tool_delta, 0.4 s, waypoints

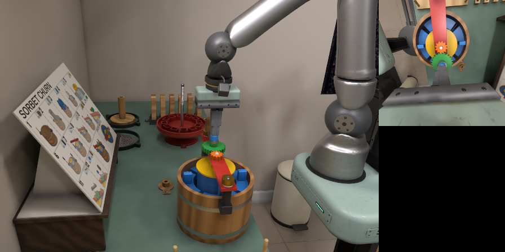R 81 369 787, 0 100 0, -99 0 -15, 0. Base. Camera 632, 1 41 91, 100 -3 0

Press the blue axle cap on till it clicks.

R500500510500500500500 B500501500
